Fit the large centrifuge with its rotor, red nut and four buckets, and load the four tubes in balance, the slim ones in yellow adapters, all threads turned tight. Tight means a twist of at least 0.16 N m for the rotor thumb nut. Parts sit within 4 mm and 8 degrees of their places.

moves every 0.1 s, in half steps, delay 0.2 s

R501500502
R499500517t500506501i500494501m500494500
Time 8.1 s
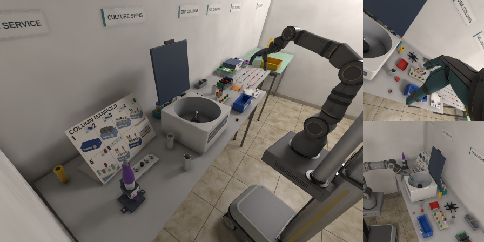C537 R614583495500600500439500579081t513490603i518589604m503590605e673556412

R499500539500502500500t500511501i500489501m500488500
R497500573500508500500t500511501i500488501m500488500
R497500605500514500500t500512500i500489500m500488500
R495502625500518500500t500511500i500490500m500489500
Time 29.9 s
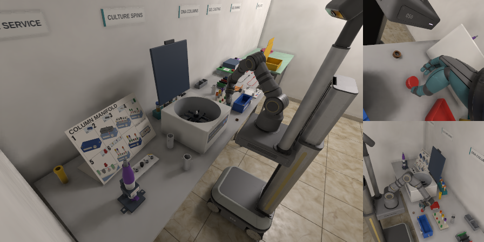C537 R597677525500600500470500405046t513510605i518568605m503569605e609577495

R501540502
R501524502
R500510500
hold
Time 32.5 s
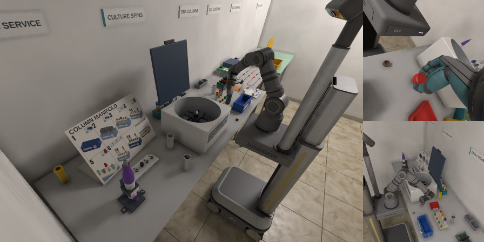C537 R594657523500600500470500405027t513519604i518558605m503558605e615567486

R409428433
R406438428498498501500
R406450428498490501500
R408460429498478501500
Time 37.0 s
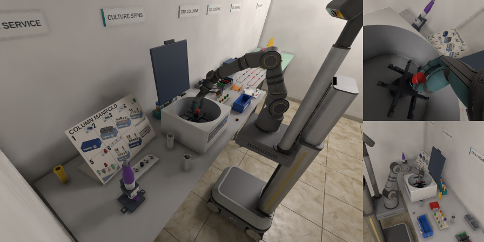C537 R533649474500600499419499441027t513518605i518558605m504557605e614561464

R498500507500588500500
R497500505500578500500
R497500505500574500500
R500502506499584498500
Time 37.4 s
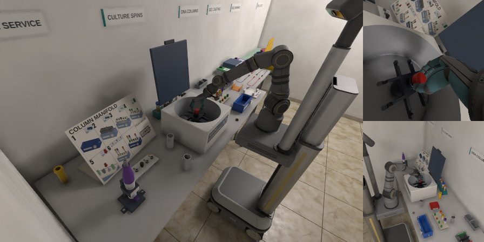C537 R533649474500600498401501510027t513518605i518558605m504557605e621558457

R498498507501598498500
R498496507502614499500
R500496506502626499500e450604346
R500496506502630499500
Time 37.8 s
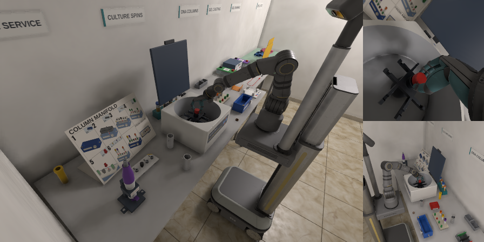C537 R533649475500600497417502556027t513518605i518557605m504557605e619562440

R502496506501632498500
R502498506499632496500
R504498505499634496500t504519496i499492498m500496499
R503498503499634496500
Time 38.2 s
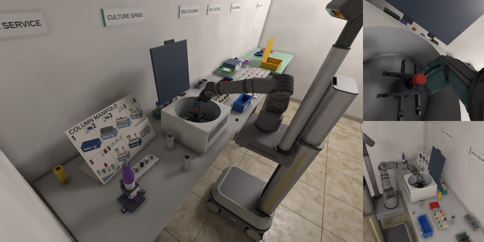C537 R532649475499600498479502598027t511517605i518557605m504557605e609580418

R503498503499634496500
R502498501497626497500
R502498501497616497500
R504498501497588497500
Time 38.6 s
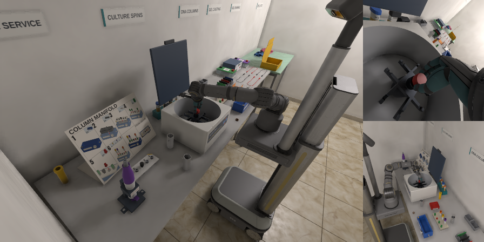C537 R533649475498600499555502583027t511518605i518558605m503558605e593594421

R502498501497552497500t505517495i500489497m500493497
R502498501
hold
hold
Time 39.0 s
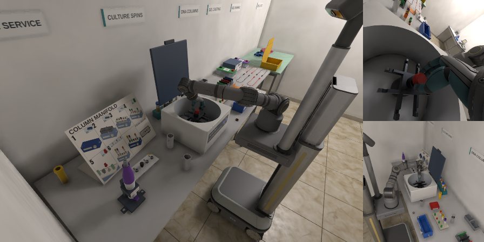C537 R533649475499600500591501540027t511519605i518558605m503558605e583599433

R501498502500500500500
hold
hold
hold
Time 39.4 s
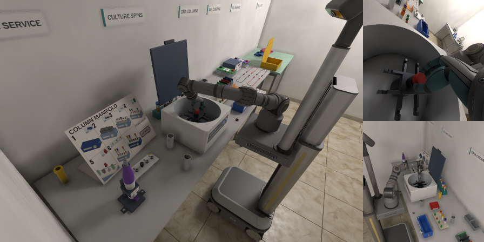C537 R533649475499600499592501538027t513519604i519558605m503558605e583600434

Rt503515497i499491498m501495499
R501498502498498501500t501506499i499496499m500498499
R501498502498494501500t500499500i500501500m500501500
R501500502498484501500t500499500i500501500
R501500502498460501500t500498500i500501500m500502500
R501500502500430500500t500498500i500502500m500502500
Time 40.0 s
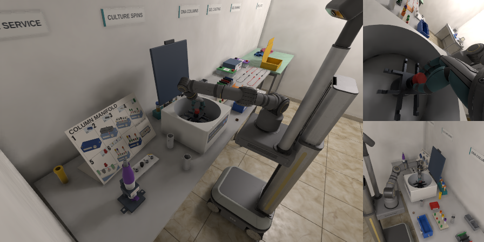C537 R533649475499600499592501540029t513518605i518559605m503559605e583600434

R501498502501400502500t500496500i500505500m500505500
R501498502502382501500t500494500i500507500m500507500
R501498502502372501500t500496500m501506500
R501498502502370501500e595434453
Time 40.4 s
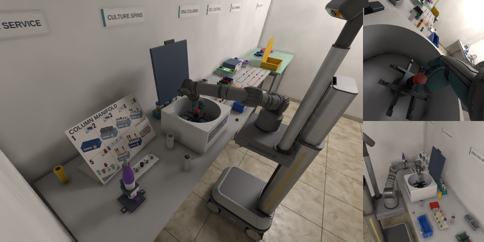C537 R533649475499600498578502563032t513516605i518561606m503561605e588596426

R499498502502370501500
R499500502501370504500i499501500
R498500501501370504500
R500502500501370504500
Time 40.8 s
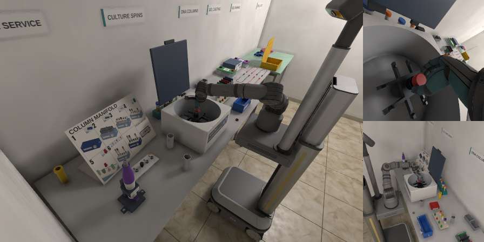C537 R533649475500600498503502600043t513512605i518567606m503567605e604584418

R500502500502374501500
R500504500501380502500
R498500501501398502500
R498494501499416504500
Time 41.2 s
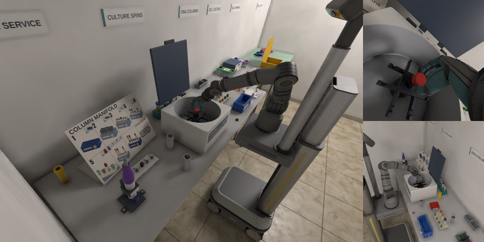C537 R533650475500600498439502579044t513511605i517567606m504567605e616566431

R499492502501432504500
R501494502501438502500
R501496502500434500500
R500498500498420501500
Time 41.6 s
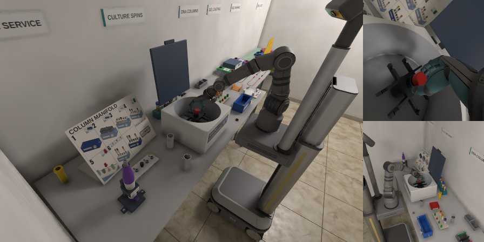C537 R532650475500600499403500526044t513511605i517567606m504567605e621559455

R498498501499408502500
R498498501499394504500
R498498501499382504500
R500498500501374504500e427536534
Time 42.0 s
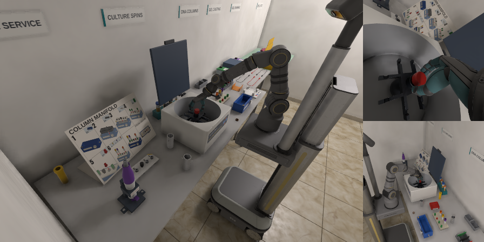C537 R533650475500600499402500482044t513511605i517567606m504567605e619559463

R502500501501370502500
R504500501501370502500
R504502501500370500500
R505502503501370502500
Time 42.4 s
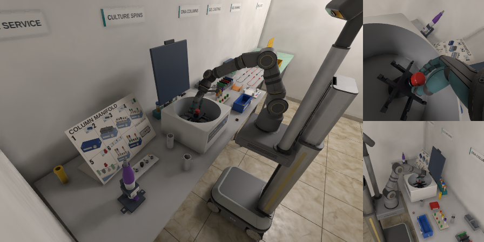C537 R532649474499600499431498427044t513511605i517567606m504567605e608565469

R504500501501370502500
R502500501501380502500
R502498501500392500500
R501498502500426500500
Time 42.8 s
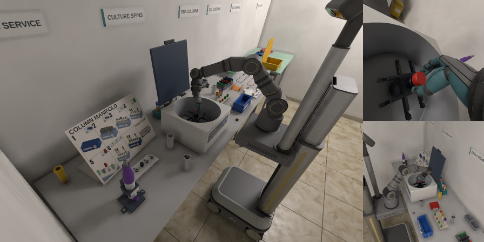C537 R533649474499600499504499400044t513511605i517567606m504567605e595576474

hold
R502498501500488500500
R502500501
R502500501500500500500
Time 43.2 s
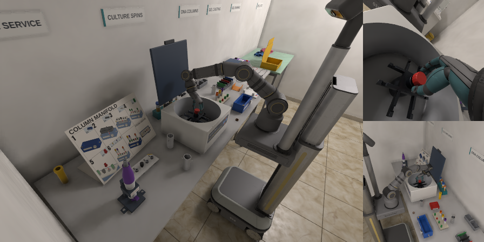C537 R533649475499600498559499419044t513511605i517567606m504567605e588584474

Rt500502500i500498500m500498500
Rt500505500i500495500m500495500
R500498500t500505500
Rt500505500i500494500m500495500
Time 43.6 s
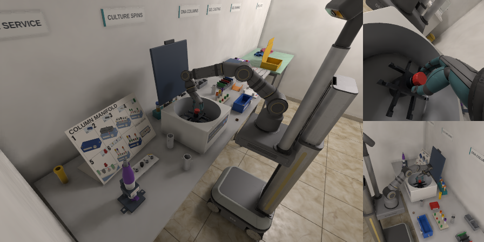C537 R533649475499600498561499421042t513512605i517567606m504567605e588584474

Rt500505500i500494500m500495500
Rt500505500i500494500m500495500
Rt500500499i500496500m500495500
Rt500499500i500499500m500498500
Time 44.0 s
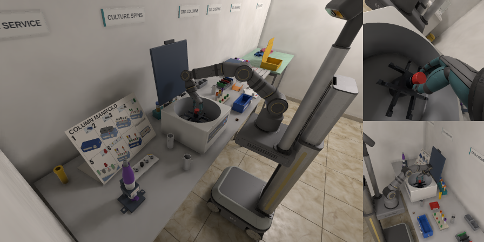C537 R533649475499600498561499421032t513517605i517561606m504561605e588584474

Rt500507499i500495499
Rt501514498i500491498m500498499
R501500504500502500500t501517496i500489497m500496498
R501500502500526500500e510486497
R501498502500560500500t501516496i499488497m500494498
R500498500499596498500
R498498501499616498500t502516496
